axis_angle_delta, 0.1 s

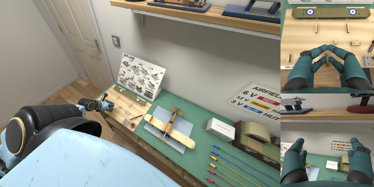R 443 -305 588, 94 18 -29, 17 -98 -5, 112, tips 19 -66 131, 19 66 131, -19 66 131, -19 -66 131. L 319 444 77, 57 -3 -82, -4 -100 1, 0, tips 19 8 130, 19 -5 131, -19 -8 131, -19 10 131. Base. Head 33 52. Camera 114 41 728, 52 34 -79, 54 -84 0

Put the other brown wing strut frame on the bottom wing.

left position: 0.0 0.0 0.8; gripper: 0.1; thumb: 0.0 -0.2 -0.1; index: 0.0 0.3 -0.1; middle: 0.0 0.5 -0.2; ring: 0.0 -0.5 -0.2
